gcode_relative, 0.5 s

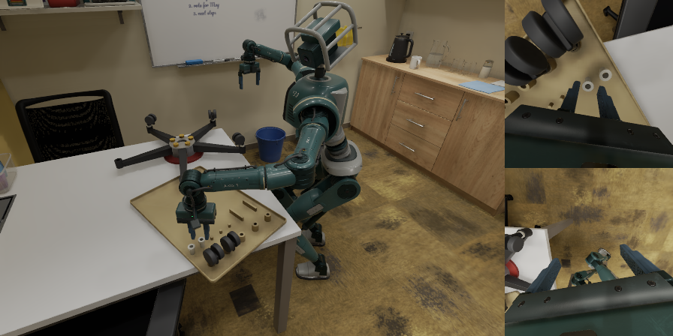R 368 -401 232, 1 0 -100, -70 -72 -1, 110. L 408 592 61, 0 -1 -100, 100 7 0, 33. Base. Camera 168 1187 733, 10 -82 -56, -99 -11 -1

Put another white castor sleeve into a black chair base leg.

T2 G91 G1 X-0.3 Y-3.9 Z-10.6
